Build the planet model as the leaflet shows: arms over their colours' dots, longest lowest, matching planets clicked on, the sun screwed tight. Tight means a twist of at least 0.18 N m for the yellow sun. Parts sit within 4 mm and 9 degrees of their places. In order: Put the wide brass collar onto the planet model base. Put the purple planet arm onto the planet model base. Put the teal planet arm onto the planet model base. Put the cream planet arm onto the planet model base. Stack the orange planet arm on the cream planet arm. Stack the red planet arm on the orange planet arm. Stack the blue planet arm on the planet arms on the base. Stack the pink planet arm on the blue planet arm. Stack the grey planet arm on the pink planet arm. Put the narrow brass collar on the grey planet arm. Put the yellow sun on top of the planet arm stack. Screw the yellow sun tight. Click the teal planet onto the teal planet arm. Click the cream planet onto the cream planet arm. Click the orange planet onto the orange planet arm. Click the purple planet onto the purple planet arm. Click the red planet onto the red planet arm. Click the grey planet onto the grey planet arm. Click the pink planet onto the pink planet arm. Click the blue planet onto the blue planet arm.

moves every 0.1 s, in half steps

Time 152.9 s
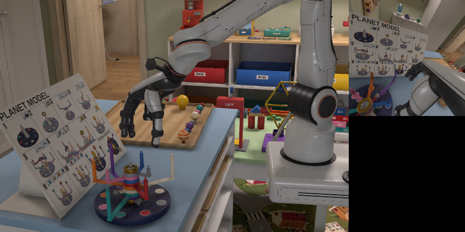C520 R476615534487597481431505573096t522510677i533629678m509626678r486557594l470555584e597516567

R518506607501478496500t500509500i500489500m500488500
R517506609502478497500t500508500i500489500m500488500
R517504606502478497500t500508500i500489500m500495500
R517506606503478495500t500501500i500490500m500495500
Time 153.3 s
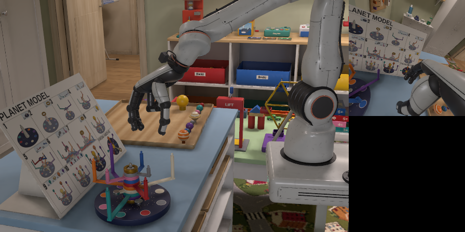C520 R480617557494598480420508559070t522521677i533614678m509612678r486557594l470555584e608516571

R518506605503480495500t500502500i500495500m500496500
R519506603503480495500t500503500i500497500
R518504597504478498500t500505499i500498499r500500499
R516506596505478496500t500502500i500499500r499500500
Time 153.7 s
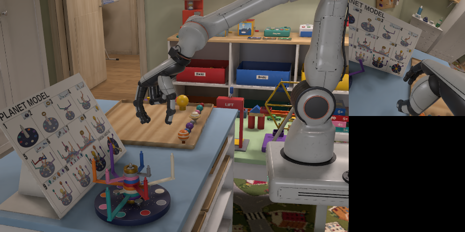C520 R483618577501598480412510547063t522524677i533608678m509608678r486557594l470555584e610516569

R516508596505480496500r499500500
R515508598505478496500t500499500r500500501
R519508603503478495500r501500500
R518508605503478495500
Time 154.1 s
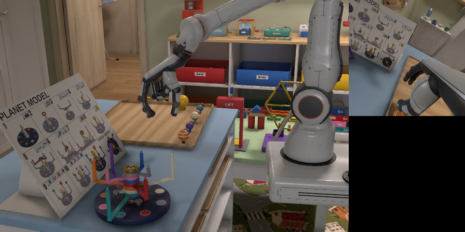C520 R488620601508598483405513530062t522525677i533608678m509608678r486557594l470555584e604516569

R518510605506476495500
R518510605506476495500
R520508606505476496500
R519508603505478496500
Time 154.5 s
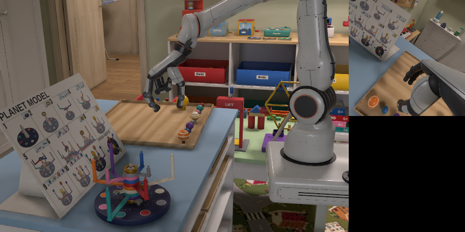C520 R492622624514598487402515512062t522525677i533608678m509608678r486557594l470555584e593517577

R519508603506478495500
R518510600506476495500
R519510603507476497500
R521510604507478497500
